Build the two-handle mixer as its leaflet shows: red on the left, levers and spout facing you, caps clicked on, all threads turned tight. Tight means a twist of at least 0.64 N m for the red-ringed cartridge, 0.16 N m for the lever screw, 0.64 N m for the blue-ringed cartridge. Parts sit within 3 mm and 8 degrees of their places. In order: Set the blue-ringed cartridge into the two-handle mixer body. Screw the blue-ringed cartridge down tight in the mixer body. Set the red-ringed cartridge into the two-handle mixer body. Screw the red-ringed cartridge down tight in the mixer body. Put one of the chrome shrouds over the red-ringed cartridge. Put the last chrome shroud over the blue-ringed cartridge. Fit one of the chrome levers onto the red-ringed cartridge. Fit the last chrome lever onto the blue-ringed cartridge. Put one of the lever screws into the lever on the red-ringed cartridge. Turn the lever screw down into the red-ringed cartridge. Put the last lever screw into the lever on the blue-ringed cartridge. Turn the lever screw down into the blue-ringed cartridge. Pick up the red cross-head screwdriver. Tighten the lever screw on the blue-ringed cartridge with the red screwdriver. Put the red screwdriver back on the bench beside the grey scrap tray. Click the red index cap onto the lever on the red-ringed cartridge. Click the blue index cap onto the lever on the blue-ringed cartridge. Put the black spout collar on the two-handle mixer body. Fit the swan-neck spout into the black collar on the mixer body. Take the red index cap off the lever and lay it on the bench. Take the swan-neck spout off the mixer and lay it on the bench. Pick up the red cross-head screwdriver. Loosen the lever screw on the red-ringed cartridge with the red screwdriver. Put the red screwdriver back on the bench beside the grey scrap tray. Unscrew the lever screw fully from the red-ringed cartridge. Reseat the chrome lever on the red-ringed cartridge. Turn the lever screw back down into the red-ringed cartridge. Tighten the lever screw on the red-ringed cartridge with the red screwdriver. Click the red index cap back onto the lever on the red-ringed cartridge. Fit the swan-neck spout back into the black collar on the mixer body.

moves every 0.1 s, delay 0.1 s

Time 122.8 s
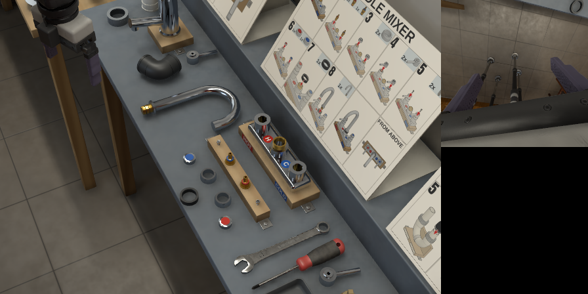C551 R435714467501600499578499438110e374677532

hold
B503499496
B512495484
B524490468
B535485453
B544482442
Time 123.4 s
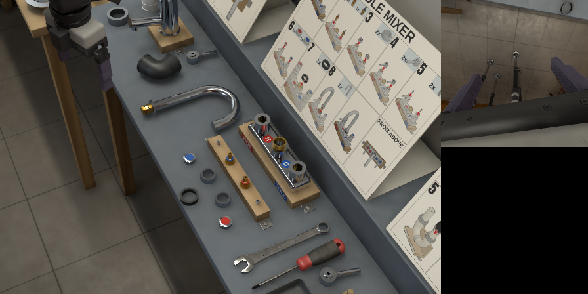C551 R444714463501600499574499433110e384677532

B550479434
B552477429
B552476429
B549478433
B544481441
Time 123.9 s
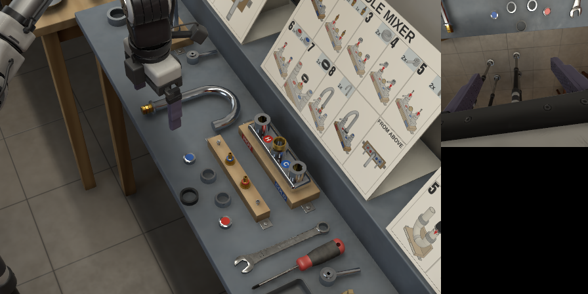C551 R482714437500600499554499416110e446677518

B535485452
B525490466
B513495482
hold
hold
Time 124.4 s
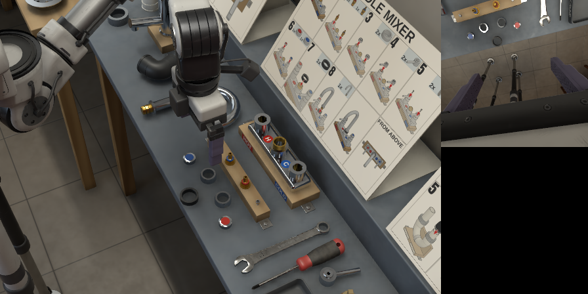C551 R495714424500600499545499411110e468677509

hold
hold
hold
hold
R500500501500497500460
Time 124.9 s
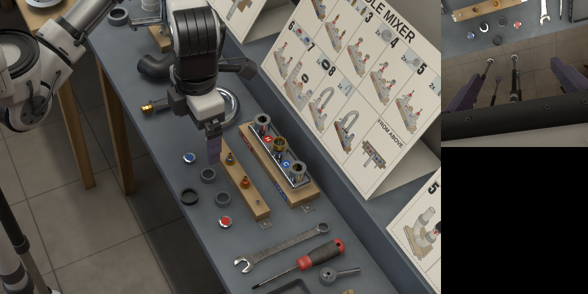C551 R494714425500600499545499411110e467677509

R503503508500483500460
R506507515500467500460e485494510
R508513520500455500460e487503514
R509520521500450500460e488507515
R509524521500448500463e491512515
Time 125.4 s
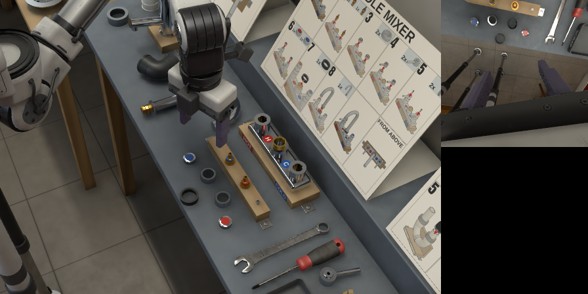C551 R497718431500600499582499443070e463676513

R509525521500447500500e490510514
R509524521500447500500e492513513
R509524521501448500500e489507512
R508525521500448500500e492514512
R508525521500447500500e490511512
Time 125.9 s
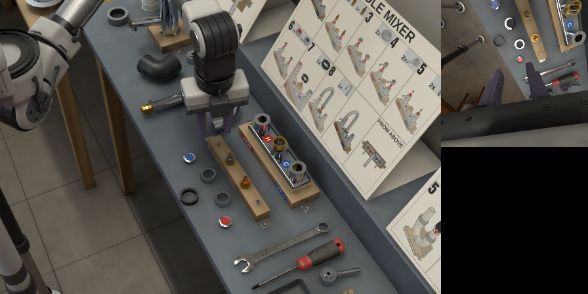C551 R502731442500600500594500533036e458681520

R509525520500447500500e488503509
R509524520501448500500e491508509
R508524520501448499500e493512509
R508525521501447499500e491506508
R508525521501447500500
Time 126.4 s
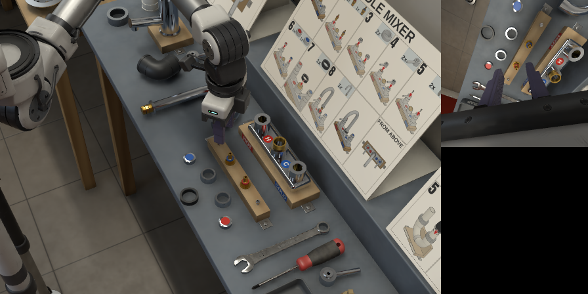C551 R506744452500600500528500596036e453687525

R508524519500449500500
R506523514500459499500
R504519508500471499500
R501511503500485500500
R500504501
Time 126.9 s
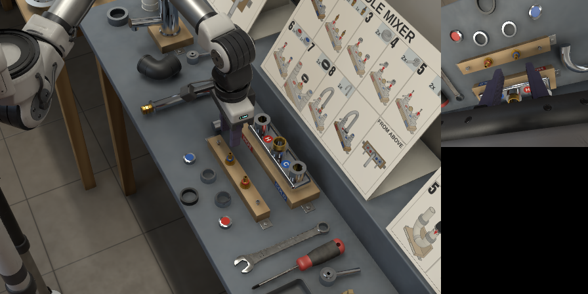C551 R509755460500600499458500591036e449686527

R500500500501499500500
hold
hold
R501513501
R501525501
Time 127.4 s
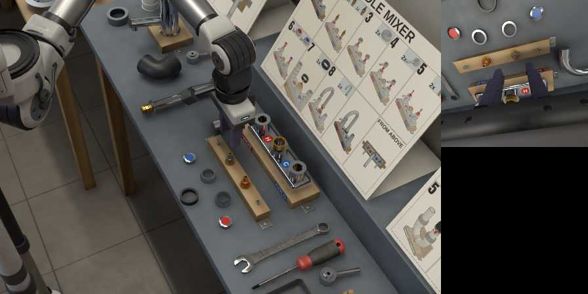C551 R509756460500600500456500590036e449685527

R501531501499499500500
R501528501
R500524501
R500521500
R500519500
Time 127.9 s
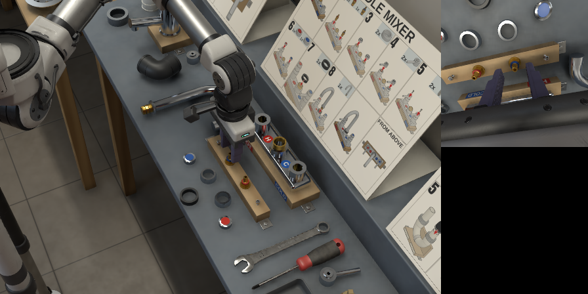C551 R510770460500600500455500589036e452691528

R500517500
R500510500
R500504500
hold
R500500500500500500464
hold
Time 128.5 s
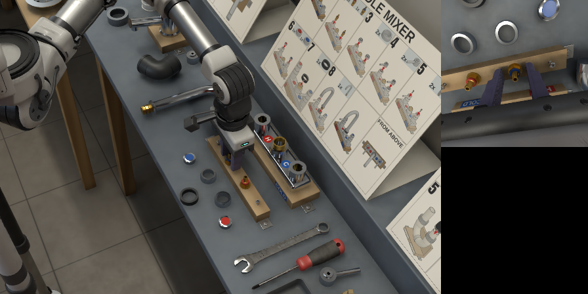C551 R510776460500600500455500589036e453695528

hold
hold
hold
hold
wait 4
R500494500
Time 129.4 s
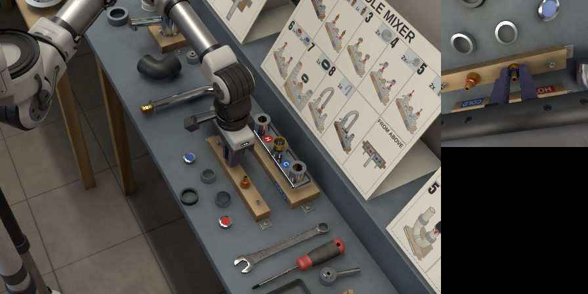C551 R510776460500600500455500589016e453695528

R500487500
R500479500500499499500
R503472499500495500500
R517463493500477500500e508483489
R534459486500459500500e523493483
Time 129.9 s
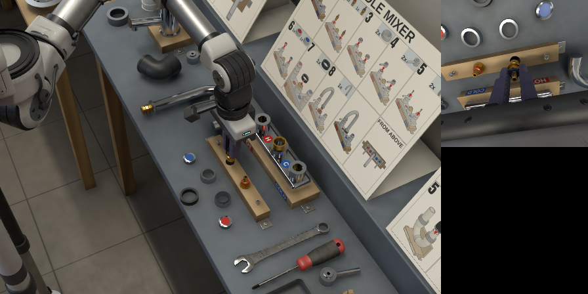C551 R511766460500600500449500586016e451690528

R549464480500449500500e536496474
R557474478500447500500e541493466
R557483478501450500500
R550490481501457499500
R535500487500468499500
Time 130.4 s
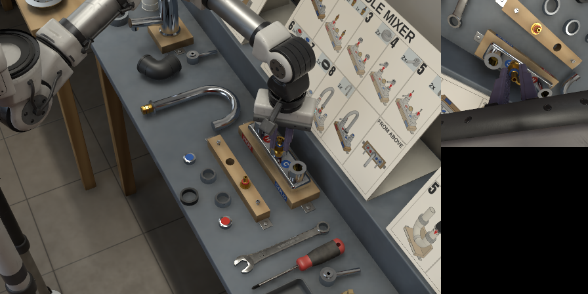C551 R539751449499600500400499509016e472685509

R521507493500479499500
R509508497500490499500
hold
hold
R500500501500500500500
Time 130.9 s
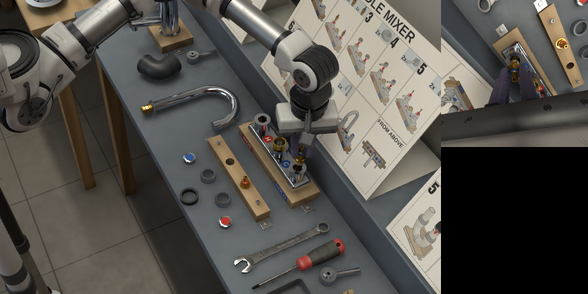C551 R544754447500600500401500490016e475686506

R501501501
R500509501
R500516502
R500517502
R500514501
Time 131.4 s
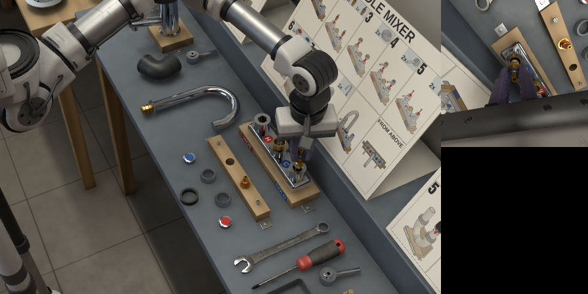C551 R544758447500600500401500490016e476687506

R500513500
R500512500
R500507500
hold
hold
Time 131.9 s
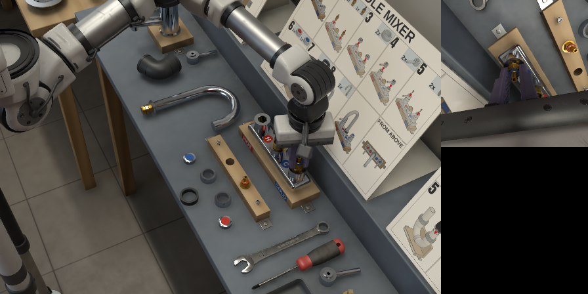C551 R544763447500600500401500490016e476690507

R501501500500523500500
R501501500500546500500
R501501500500558500500
R501501500500559500500
R501501500500559500500
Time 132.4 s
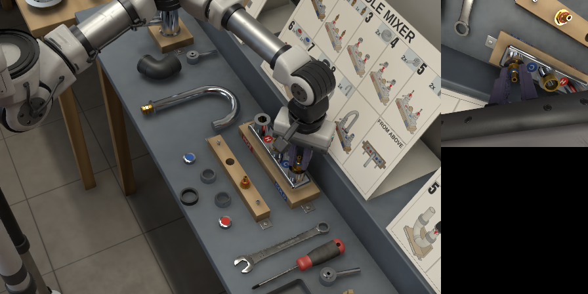C551 R544763447500600500419500558016e477694508

R501501500500559500500
R500501500500559500500
R500501500500559500500
R500501500500559500500
R500500500499559500500
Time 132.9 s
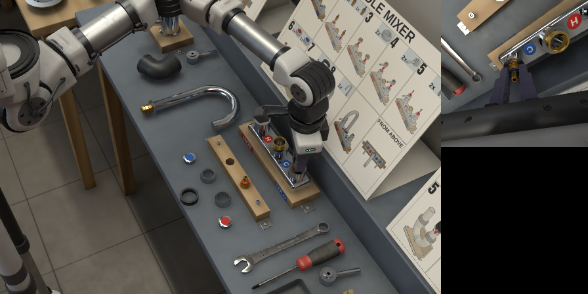C551 R544763447500600500500500600016e477697509

R500500501500559501500
R500500501500559501500
R500500501500559500500
R500500501500559500500
R500500501500558500500
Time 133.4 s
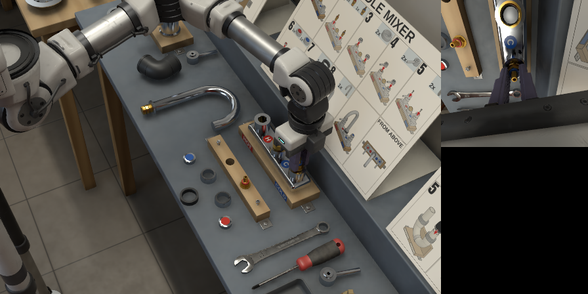C551 R544763447501600500587500549016e477701509

R500500502500558500500
R500500502500558501500
R500500502500558501500
R500500502500558500500
R501500502500559500500
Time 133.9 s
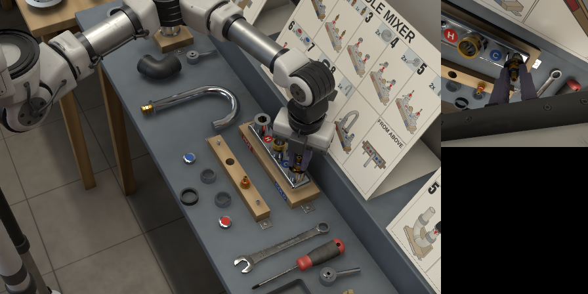C551 R544763447500600500586500450016e478705510

R501499502500559500500
R501499502500558500500
R501499502500558500500
R501499502500554500511
R501499502500535500500
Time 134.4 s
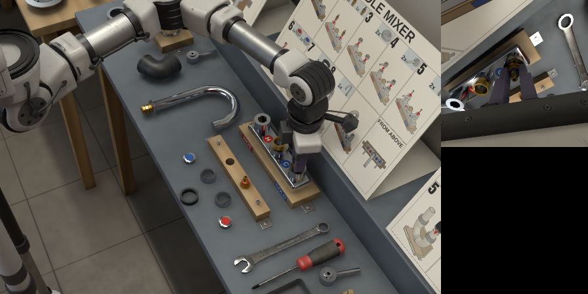C551 R544763447500600500499500400016e478707510

hold
R501500500500502500500
R500500499500496500500
R500500499500477500500
R500500500500456500500
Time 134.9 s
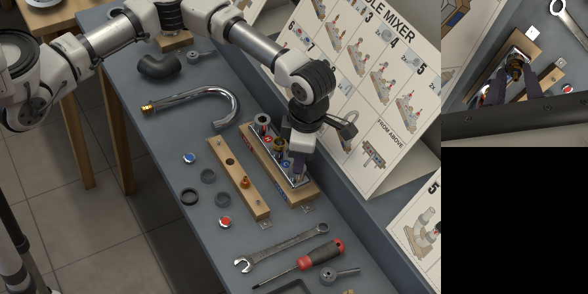C551 R544763447500600500484500401027e478707510

R500500500501444500500
R499500500501442500500e500499500
R499500500500442499500
R500500500500441499500
R500500500500441500500
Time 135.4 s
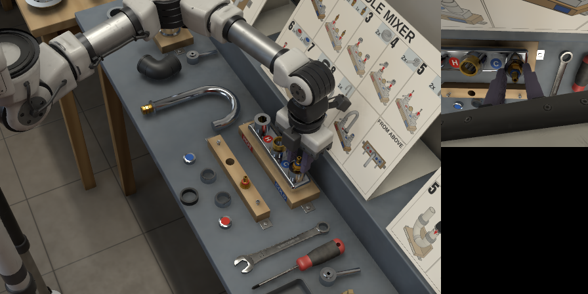C551 R544763447501600500581500441027e478706510

R500500500500442500500
R500500500500442500500
R500499500500442500500
R500500499500442500500
R500500499500441500500
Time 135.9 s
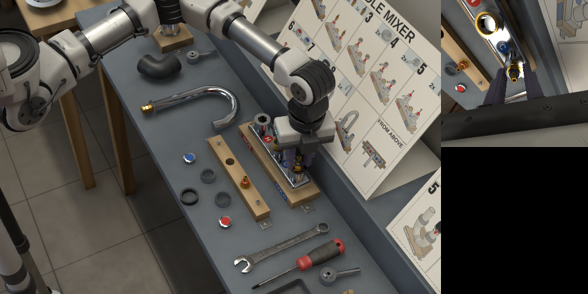C551 R544763447500600500595500530027e478703510

R500500500500441500500
R500500500500442500500
R500500500500442500500
R501500500501442499500e500494498
R501500500501442500500
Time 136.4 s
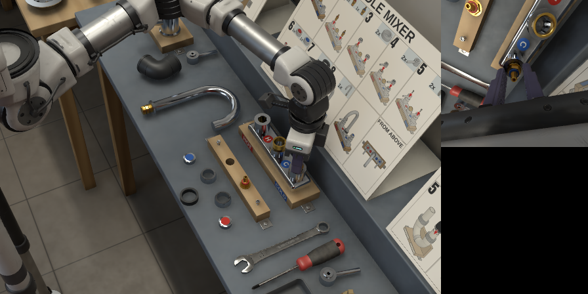C551 R544763447500600500521500598027e477699509

R500500500500442500500
R500499500500441500500
R500500500500445500473
R500500500500465500500
R500500500
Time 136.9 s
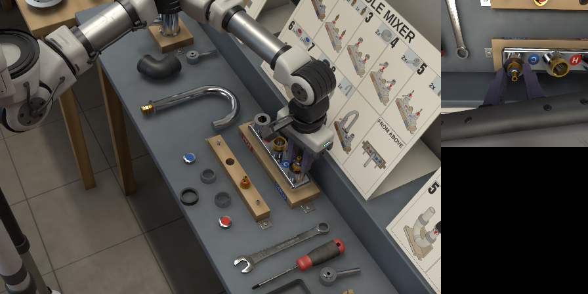C551 R544763447500600500430500571027e477695508

R500500500500498500500
hold
hold
hold
hold
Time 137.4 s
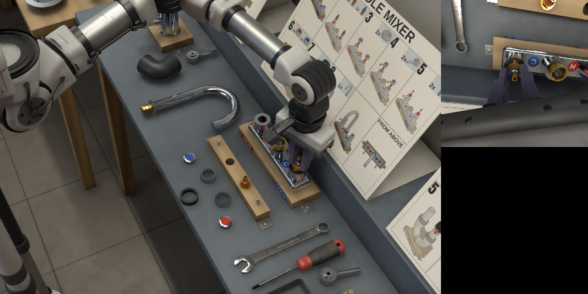C551 R544763447500600500426500567017e477695508

hold
hold
R500500500500523500500
R500500500500547500500
R500500500500558500500
R500500500500558500500
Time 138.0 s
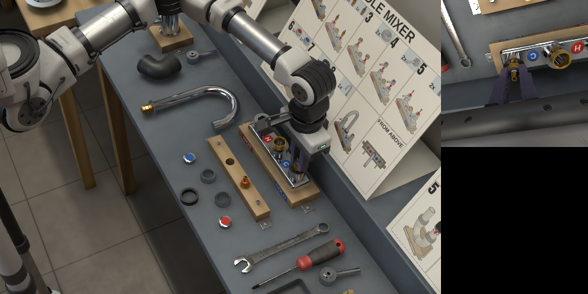C551 R544763447500600500470500596016e477697508

R499500500500558500500
R499500500500558500500
R499500501500559500500
R499500501500559500500
R499500501500558501500
